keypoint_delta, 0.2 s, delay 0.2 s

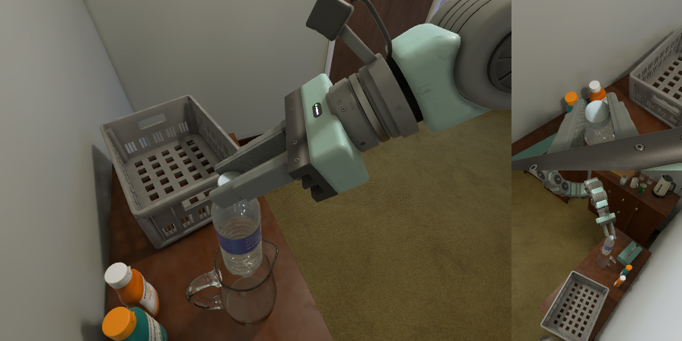R -42 226 195, -80 59 4, 5 0 100, 29. Camera 635, -3 73 68, 100 4 0

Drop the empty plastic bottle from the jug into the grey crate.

R476453534501500536500500480
